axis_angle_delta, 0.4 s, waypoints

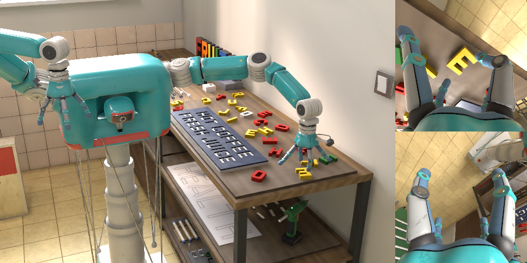R 359 -217 323, 0 0 -100, 0 100 0, 126, tips 0 -73 123, 72 0 123, 0 72 123, -72 0 123. L 488 587 63, 1 0 -100, 97 -26 0, 68, tips 0 41 123, 92 0 112, 0 -41 123, -91 0 113. Base. Camera 1734 -312 844, -85 33 -40, 37 93 -2

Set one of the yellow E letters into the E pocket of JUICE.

right position: 0.0 0.0 0.0
left position: 0.0 0.1 -3.1; thumb: 0.0 0.1 -0.1; index: 0.4 0.0 -0.4; middle: 0.0 0.0 0.0; ring: -0.4 0.0 -0.4
base: 0.0 0.0 0.0
